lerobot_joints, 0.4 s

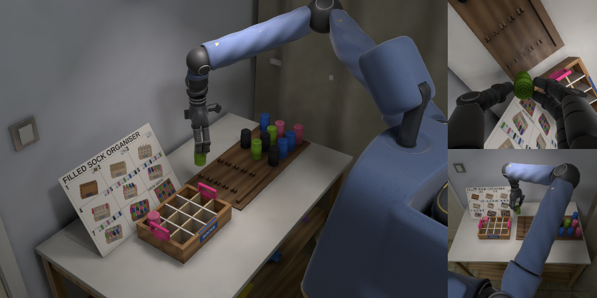R joints 115 16 -119 91 -69 24 9, 825 -29 985, -1 -1 -100, -89 45 0, 36, tips 0 -29 177, 15 30 178, -15 29 178. Torso joints 647. Base. Camera -331 873 1960, 62 -55 -56, -66 -75 0
{"j1.pos": 115.1, "j2.pos": 16.3, "j3.pos": -119.0, "j4.pos": 90.6, "j5.pos": -68.8, "j6.pos": 23.8, "j7.pos": 9.3, "grip.pos": 24, "thumb_x.pos": 0.0, "thumb_y.pos": -29.4, "thumb_z.pos": 176.7, "index_x.pos": 15.2, "index_y.pos": 29.9, "index_z.pos": 178.3, "middle_x.pos": -15.2, "middle_y.pos": 28.6, "middle_z.pos": 177.7, "t1.pos": 646.8, "forward.pos": 0.0, "left.pos": 0.0, "turn_left.pos": 0.0}

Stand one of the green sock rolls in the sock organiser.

{"j1.pos": 114.6, "j2.pos": 9.9, "j3.pos": -116.0, "j4.pos": 91.2, "j5.pos": -68.0, "j6.pos": 23.9, "j7.pos": 9.4, "grip.pos": 14, "thumb_x.pos": 0.0, "thumb_y.pos": -25.9, "thumb_z.pos": 175.8, "index_x.pos": 15.2, "index_y.pos": 26.0, "index_z.pos": 177.3, "middle_x.pos": -15.2, "middle_y.pos": 24.9, "middle_z.pos": 176.9, "t1.pos": 647.1, "forward.pos": 0.0, "left.pos": 0.0, "turn_left.pos": 0.0}
